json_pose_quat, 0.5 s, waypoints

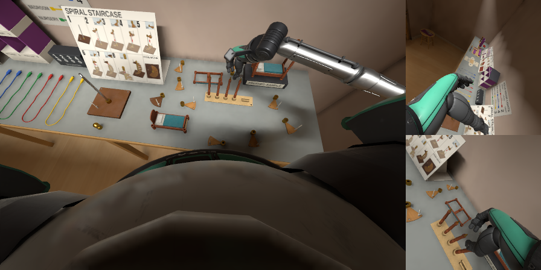R 483 -195 181, 3 0 -100, 98 19 3, 26, tips 15 26 125, 23 68 126, 6 68 125, -10 40 66, -21 39 59. L 411 406 685, 89 0 -46, 13 -95 27, 96, tips 15 12 123, 21 -106 124, 4 -106 125, -13 -107 122, -28 -104 102. Base. Head -8 68. Camera 59 -8 604, 37 -5 -93, -14 -99 0
{"right": {"position": [0.483, -0.195, 0.181], "rotation": [0.011, 0.638, 0.770, 0.009], "gripper": 0.026, "thumb": [0.015, 0.026, 0.125], "index": [0.023, 0.068, 0.126], "middle": [0.006, 0.068, 0.125], "ring": [-0.010, 0.040, 0.066], "little": [-0.021, 0.039, 0.059]}, "left": {"position": [0.411, 0.406, 0.685], "rotation": [0.081, 0.843, 0.129, 0.515], "gripper": 0.096, "thumb": [0.015, 0.012, 0.123], "index": [0.021, -0.106, 0.124], "middle": [0.004, -0.106, 0.125], "ring": [-0.013, -0.107, 0.122], "little": [-0.028, -0.104, 0.102]}, "base": [0.000, 0.000, 0.000], "head": [-0.142, 1.185]}

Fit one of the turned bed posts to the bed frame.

{"right": {"position": [0.483, -0.192, 0.163], "rotation": [0.013, 0.637, 0.770, 0.009], "gripper": 0.017, "thumb": [0.015, 0.031, 0.125], "index": [0.023, 0.064, 0.126], "middle": [0.006, 0.064, 0.125], "ring": [-0.010, 0.040, 0.067]}, "left": {"position": [0.410, 0.406, 0.686]}}
